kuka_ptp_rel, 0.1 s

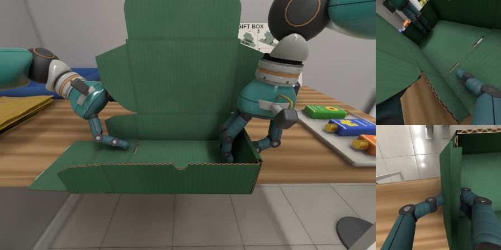R joints 72 48 -67 98 78 -80 -24, 455 -119 25, 0 11 -99, 3 99 11, 14, tips 0 3 136, 12 35 150, -12 35 148. L joints 59 38 -41 52 116 -83 -46, 528 123 41, -18 -81 -56, -63 53 -57, 69, tips 0 43 144, 12 -43 145, -12 -43 145. Torso joints 481. Base. Head 0 30. Camera 198 -1 241, 87 0 -50, 0 -100 0

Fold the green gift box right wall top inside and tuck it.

R: PTP_REL {A1 -0.83, A2 0.81, A3 0.71, A4 0.31, A5 0.62, A6 1.13, A7 -0.98}
R: GRIP(0.0)
L: GRIP(82.2)
